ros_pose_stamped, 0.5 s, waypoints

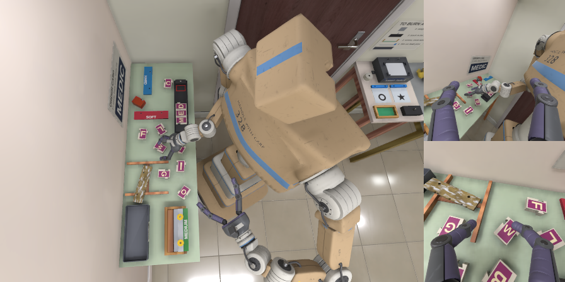R 370 -252 75, 67 -22 -71, -31 -95 0, 64, tips 0 -41 146, 0 40 147. L 279 97 437, 3 -100 -7, -91 -6 42, 126, tips 0 75 146, 0 -74 147. Base. Camera 386 139 1258, -21 -25 -95, -86 50 7
right_pose: {position: {x: 0.3700, y: -0.2523, z: 0.0751}, orientation: {x: 0.913, y: -0.143, z: 0.378, w: 0.059}}
right_gripper: {position: 0.0644}
right_thumb: {thumb_x: 0.0000, thumb_y: -0.0410, thumb_z: 0.1461}
right_index: {index_x: 0.0000, index_y: 0.0400, index_z: 0.1465}
left_pose: {position: {x: 0.2790, y: 0.0974, z: 0.4368}, orientation: {x: 0.623, y: -0.384, z: 0.377, w: 0.568}}
left_gripper: {position: 0.1261}
left_thumb: {thumb_x: 0.0000, thumb_y: 0.0746, thumb_z: 0.1460}
left_index: {index_x: 0.0000, index_y: -0.0741, index_z: 0.1465}
base: {forward: 0.0000, left: 0.0000, turn_left: 0.000}

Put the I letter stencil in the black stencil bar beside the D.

right_pose: {position: {x: 0.3702, y: -0.2501, z: 0.0758}, orientation: {x: 0.913, y: -0.143, z: 0.379, w: 0.061}}
right_gripper: {position: 0.0647}
right_thumb: {thumb_x: 0.0000, thumb_y: -0.0412, thumb_z: 0.1461}
right_index: {index_x: 0.0000, index_y: 0.0400, index_z: 0.1466}
left_pose: {position: {x: 0.2791, y: 0.1008, z: 0.4365}, orientation: {x: 0.622, y: -0.384, z: 0.378, w: 0.568}}
base: {forward: -0.0090, left: 0.1117, turn_left: -0.123}
